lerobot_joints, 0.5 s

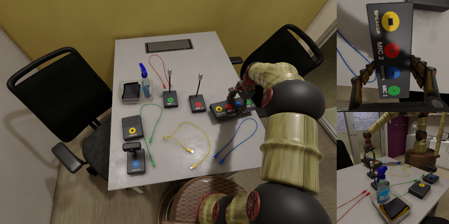R joints 17 3 69 56 0 52 55, 599 -172 64, -1 -1 -100, 95 32 -1, 96. Torso joints 132. Base. Head 3 58. Camera 50 192 859, 52 3 -85, 5 -100 0
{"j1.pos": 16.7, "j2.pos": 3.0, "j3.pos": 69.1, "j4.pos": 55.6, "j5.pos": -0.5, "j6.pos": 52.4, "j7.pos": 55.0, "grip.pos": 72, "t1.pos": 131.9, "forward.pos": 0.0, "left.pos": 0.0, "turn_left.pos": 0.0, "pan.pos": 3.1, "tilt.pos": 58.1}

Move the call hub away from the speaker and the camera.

{"j1.pos": 17.0, "j2.pos": 5.8, "j3.pos": 69.2, "j4.pos": 54.5, "j5.pos": 0.2, "j6.pos": 50.7, "j7.pos": 53.9, "grip.pos": 65, "t1.pos": 132.2, "forward.pos": 0.2, "left.pos": -0.1, "turn_left.pos": 0.0, "pan.pos": 2.9, "tilt.pos": 58.1}
